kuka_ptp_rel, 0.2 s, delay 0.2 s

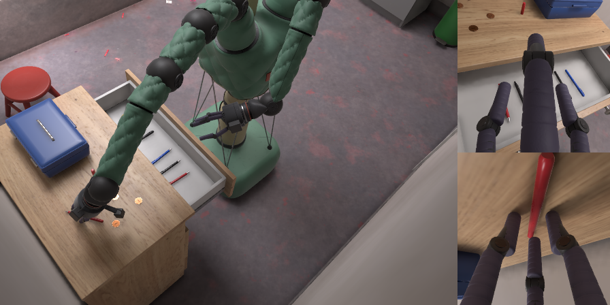R joints 71 63 7 31 -39 54 57, 180 -909 799, -34 -30 -89, 91 -35 -23, 30. L joints -50 58 44 57 88 51 -97, 234 -475 949, -47 -81 -34, -74 15 66, 60. Torso joints 263. Camera 749 -964 1931, -33 43 -84, 67 73 11

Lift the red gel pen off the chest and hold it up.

R: PTP_REL {A1 -0.02, A2 -0.34, A3 0.34, A4 0.28, A5 -0.31, A6 -0.37, A7 0.40}
R: GRIP(20.3)
